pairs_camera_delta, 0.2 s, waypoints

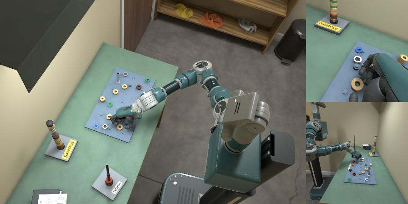R -162 128 1430, -20 80 57, -96 -29 7, 25, tips 17 19 106, 16 74 107, 6 44 74, -10 40 66, -21 39 59. Camera 1332, 10 -52 -85

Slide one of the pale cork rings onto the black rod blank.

position x=-9 y=+2 z=+10 rotation rx=-0.2 ry=+0.3 rz=+0.4 grip=-1 thumb thumb_x=+0 thumb_y=+0 thumb_z=+0 index index_x=+0 index_y=+0 index_z=+0 middle middle_x=+0 middle_y=+0 middle_z=+0 ring ring_x=+0 ring_y=+0 ring_z=+0 little little_x=+0 little_y=+0 little_z=+0
